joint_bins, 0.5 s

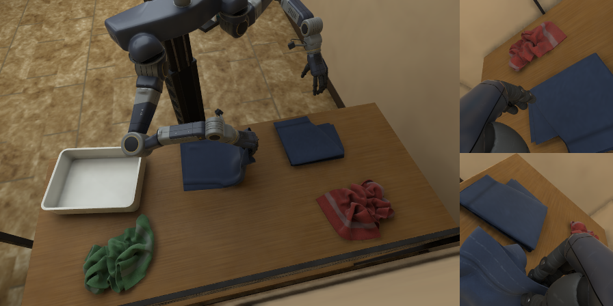R joints 49 62 -83 102 72 -59 -12, 475 -63 184, 6 10 -99, 50 86 11, 2, tips 17 35 124, 22 53 127, 2 52 126, -13 47 122, -27 49 109. L joints 89 98 -91 107 99 -50 -3, 449 346 263, 0 0 -100, -94 34 0, 96, tips 15 12 123, 21 -106 124, 4 -106 125, -13 -107 122, -28 -104 102. Torso joints 631. Base. Camera 844 -479 1079, -39 33 -86, 66 75 -1

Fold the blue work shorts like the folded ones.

165 131 129 150 149 121 112 0 128 128 128 128 128 128 128 128 128 128 128 128 128 128 128 128 128 129 127 129 127 128 254 128 128 128 128 128 128 128 128 128 128 128 128 128 128 128 127 128 128 128
